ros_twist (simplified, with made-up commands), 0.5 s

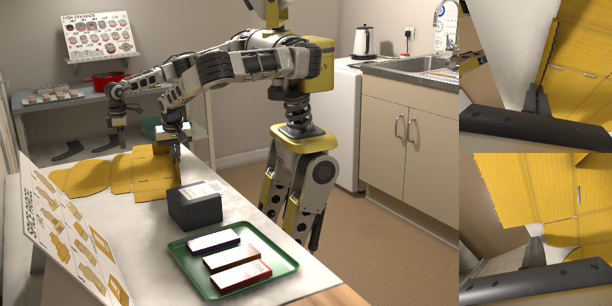R 565 -280 880, 0 -1 -100, 8 100 -1, 0. L 412 12 901, -3 -26 -97, 100 -7 -1, 3. Base. Camera 611 1445 1434, -24 -91 -34, -96 28 -6

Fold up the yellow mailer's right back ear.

right_twist: {linear: {x: 0.001, y: 0.009, z: -0.025}, angular: {x: 0.00, y: 0.00, z: 0.00}}
right_gripper: {position: 0.000}
left_twist: {linear: {x: 0.000, y: 0.000, z: 0.000}, angular: {x: 0.00, y: 0.00, z: 0.00}}
left_gripper: {position: 0.000}
cmd_vel: {linear: {x: 0.000, y: 0.000}, angular: {z: 0.000}}
